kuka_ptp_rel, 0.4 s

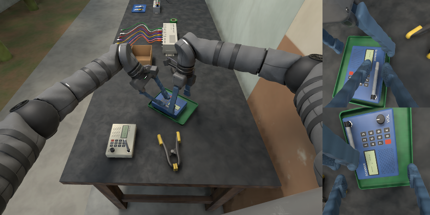R joints 78 39 -87 87 -126 102 -25, 565 -205 67, -6 6 -100, 66 -74 -9, 124. L joints 70 2 -72 51 -107 92 -129, 573 -135 85, -27 -56 -78, -64 71 -29, 22. Camera 95 -17 622, 63 -14 -77, -22 -98 0

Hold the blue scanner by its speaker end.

R: PTP_REL {A1 -2.15, A2 -0.47, A3 -0.29, A4 -0.99, A5 -0.49, A6 -2.39, A7 0.65}
